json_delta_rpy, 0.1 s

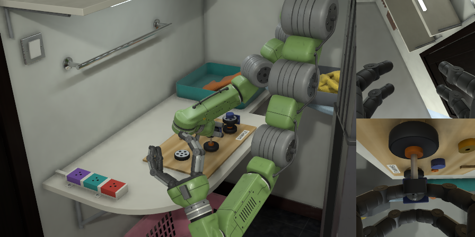R 358 -212 853, -32 -81 -49, 93 -37 0, 17, tips 18 -17 131, 18 17 132, -18 5 131, -18 -5 131. L 409 451 1153, 43 -53 73, 89 11 -45, 61, tips 19 39 147, 18 -39 147, -18 -39 147, -18 39 147. Base. Camera 233 1407 1697, 14 -89 -44, -99 -14 -4

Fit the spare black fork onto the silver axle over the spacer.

{"right": {"position": {"x": 0.3, "y": 0.2, "z": -2.7}, "grip": 0.02}}
